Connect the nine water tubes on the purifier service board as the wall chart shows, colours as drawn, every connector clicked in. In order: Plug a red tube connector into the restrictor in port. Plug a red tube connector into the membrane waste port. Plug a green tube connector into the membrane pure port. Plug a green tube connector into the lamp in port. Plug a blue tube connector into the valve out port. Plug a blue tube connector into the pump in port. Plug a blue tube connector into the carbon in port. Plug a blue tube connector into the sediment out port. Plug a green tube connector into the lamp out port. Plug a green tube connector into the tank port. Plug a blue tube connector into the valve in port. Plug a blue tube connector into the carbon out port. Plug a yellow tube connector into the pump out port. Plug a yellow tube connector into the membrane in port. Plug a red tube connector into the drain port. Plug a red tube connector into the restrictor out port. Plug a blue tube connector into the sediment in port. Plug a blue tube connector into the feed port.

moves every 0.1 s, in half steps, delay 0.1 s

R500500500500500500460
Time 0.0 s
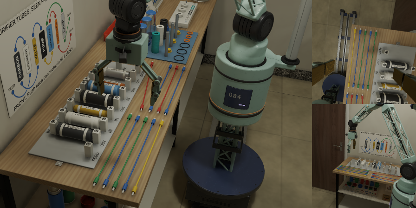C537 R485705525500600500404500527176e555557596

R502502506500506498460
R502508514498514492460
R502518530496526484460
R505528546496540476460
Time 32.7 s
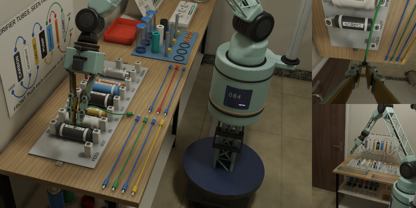C537 R439724523488587452596498471013e525571607

R475490582530502490500
R477494590534504489500
R477498594534502489500
R481502594536502489500
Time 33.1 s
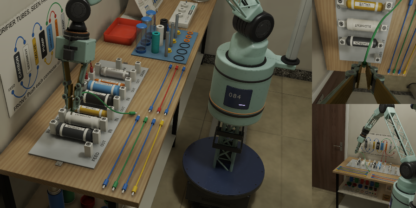C537 R434721541493595470595497469013e524571610

R485506596538502487500
R487508596538502487500
R489514596538502489500
R491518594536502489500
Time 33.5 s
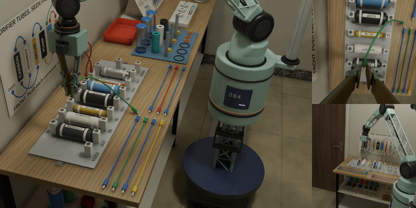C537 R429721562501600493594497467013e519574611

R495520592536500487500
R497522594538500487500
R497528594538502487500
R499528594538502489500
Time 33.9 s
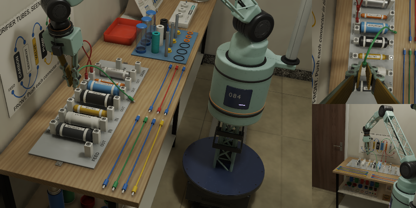C537 R427725583509598516594497466013e512581611

R501534594536500489500
R505536592536500487500
R505540588532500490500
R507542584526500492500
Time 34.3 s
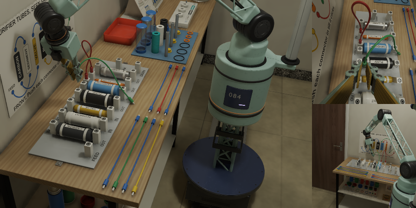C537 R427732603517591538593498464013e504590610

R507540572518500494500
R507536556510500498500
R509528540
R508520524502498500500
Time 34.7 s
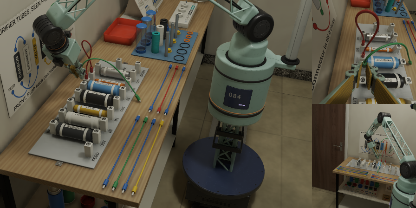C537 R427740619521584549593499462013e497597612

R502512512
hold
hold
hold
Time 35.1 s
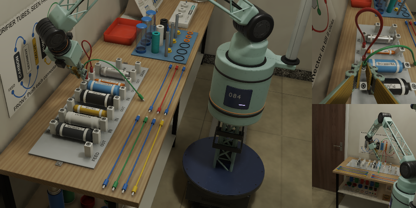C537 R428743622520584550593500463013e497598613

hold
hold
R502508500502500500500
R502514498
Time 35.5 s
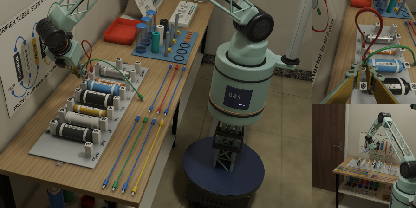C537 R428743622520584550593500463013e497598613

R500516498502500500500
R500514500502500500500
R500516500
R500516500
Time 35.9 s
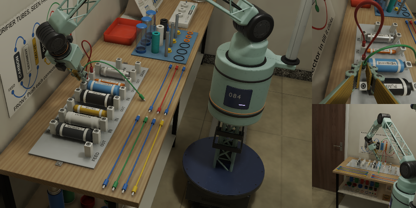C537 R428746622520583552593500463013e495600612

R500518500
R502520500
R502522500
R502522500
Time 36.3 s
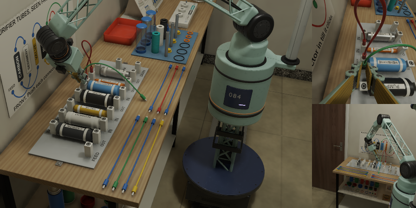C537 R428749622520583552593501463013e494602611

R500518500
R502514500
R502506500
R502498500
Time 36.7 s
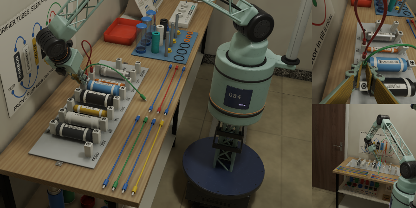C537 R428750622520582553593501463013e494603610

hold
hold
R500498500500500500514
R500498500500500500510
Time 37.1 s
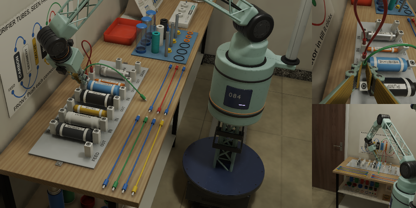C537 R428750622520583552593501463013e494602611

hold
R500498498
hold
hold
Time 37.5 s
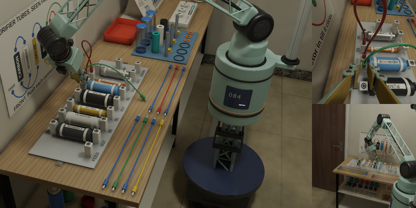C537 R428749622520583552593501463024e495602611

R498498496
R496492490
R496482478498498496500
R497470464494492492500
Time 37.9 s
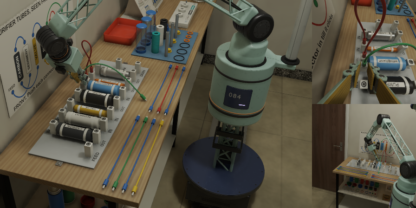C537 R428748620520583552593500464024e495602611

R511466458486482486500
R533466461478470478500
R550468471472462474500
R562470477468458472500
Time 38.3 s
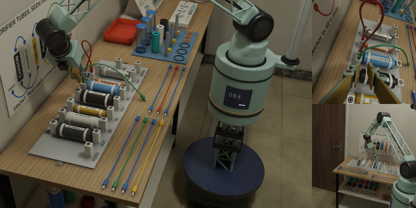C537 R432741612522586545597485482024e499597610

R572476485466456475500
R576480491464456475500
R580482497462456477500
R580484501462456479500
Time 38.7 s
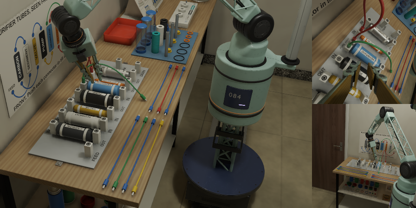C537 R448736609524592532592468522024e508583615

R582488505464454483500
R584494509464452485500
R586498515464452489500
R586502521464452491500
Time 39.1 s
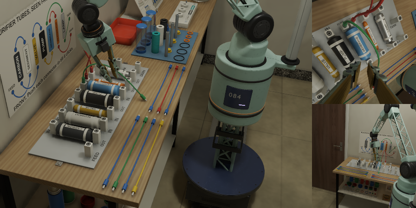C537 R466734610525595517573470561024e519570623

R586508523466450495500
R582518525468450496500
R578526525470454498500
R568538525474458502500
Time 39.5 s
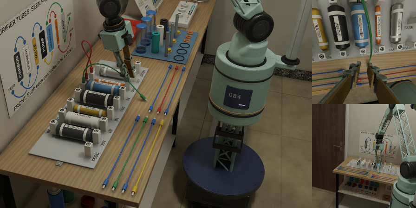C537 R484737615524597503543487590024e529560632

R552540521480464502500
R532532514488478500500
R514520508496490500500
R506508502
